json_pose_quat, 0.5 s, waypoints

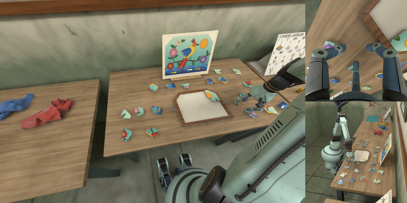R 290 -379 57, 9 3 -100, 97 24 9, 56, tips 0 -36 146, 31 18 146, -31 18 146. Base. Head -10 55. Camera 50 197 561, 57 -10 -82, -17 -98 0
{"arm": {"position": [0.290, -0.379, 0.057], "rotation": [0.027, 0.616, 0.786, 0.037], "gripper": 0.056, "thumb": [0.000, -0.036, 0.146], "index": [0.031, 0.018, 0.146], "middle": [-0.031, 0.018, 0.146]}, "base": [0.000, 0.000, 0.000], "head": [-0.176, 0.958]}

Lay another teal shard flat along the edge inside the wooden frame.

{"arm": {"position": [0.240, -0.434, 0.036], "rotation": [-0.002, 0.485, 0.875, 0.003], "middle": [-0.030, 0.018, 0.146]}, "head": [-0.174, 0.959]}
